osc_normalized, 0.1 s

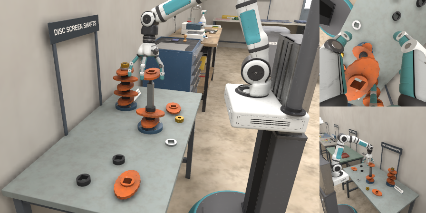R 545 -40 326, 2 15 -99, 91 -42 -5, 151, tips 0 -83 147, 79 -26 147, 49 67 146, -47 70 146, -80 -30 146. Base. Camera 332 1154 703, 11 -91 -41, -99 -13 2

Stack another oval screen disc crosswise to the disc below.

[0.001, 0.001, -0.016, 0.007, -0.004, 0.000, -0.72, 0.000, 0.000, 0.000, 0.000, 0.000, 0.000, 0.000, 0.000, 0.000, 0.000, 0.000, 0.000, 0.002, 0.007, 0.000, 0.000, 0.000, 0.000]
